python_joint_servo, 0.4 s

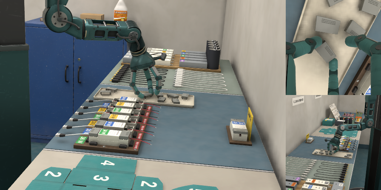R joints 10 -9 96 20 -59 107, 396 -73 27, 13 -35 -93, -65 -73 19, 48, tips 0 -32 153, 28 16 152, -28 16 153. Torso joints 828. Base. Camera -401 -1351 462, 49 82 -28, 86 -50 5
arm.servo_j([0.179, -0.151, 1.681, 0.341, -1.036, 1.870])
arm.gripper.move(0.048)
arm.move_thumb(0.000, -0.032, 0.153)
arm.move_index(0.028, 0.016, 0.152)
arm.move_middle(-0.028, 0.016, 0.153)
torso.move(0.828)
base.move(0.000, 0.000, 0.000)

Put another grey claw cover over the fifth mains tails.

arm.gripper.move(0.029)
arm.move_thumb(0.000, -0.025, 0.151)
arm.move_index(0.021, 0.012, 0.150)
arm.move_middle(-0.020, 0.011, 0.150)
